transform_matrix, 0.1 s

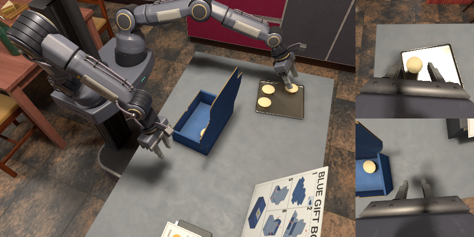R 501 -249 991, 24 -1 -97, -3 -100 0, 35. L 794 340 921, 54 -2 -84, -2 -100 0, 70. Base. Camera 830 -576 1759, -37 48 -79, 86 50 -10
right matrix: 0.970 -0.028 0.242 0.501 -0.026 -1.000 -0.008 -0.249 0.242 0.001 -0.970 0.991; gripper: 0.035
left matrix: 0.838 -0.024 0.545 0.794 -0.019 -1.000 -0.016 0.340 0.545 0.003 -0.838 0.921; gripper: 0.070
base: 0.000 0.000 0.000

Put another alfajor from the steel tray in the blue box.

right matrix: 0.970 -0.028 0.242 0.501 -0.027 -1.000 -0.007 -0.249 0.242 0.000 -0.970 0.991
left matrix: 0.838 -0.024 0.546 0.794 -0.018 -1.000 -0.016 0.340 0.546 0.004 -0.838 0.916
